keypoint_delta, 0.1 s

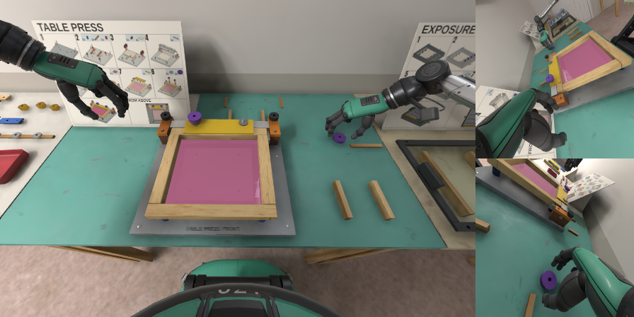R 336 410 386, 0 100 0, -96 0 26, 56, tips 14 11 125, 24 83 126, 6 82 125, -10 40 66, -22 39 60. L -321 286 339, -1 100 0, -97 -1 -25, 46, tips 15 -16 125, 23 -77 125, 6 -78 125, -10 -40 66, -21 -39 60. Base. Head 0 46. Camera 441, 0 82 57, 100 0 0

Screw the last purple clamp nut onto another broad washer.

R500513499500501500500501500t500500500i500500499m500500500r500500500l500500500 L500500500t500500500i500500500m500500500r500500500l500500500 B500500500
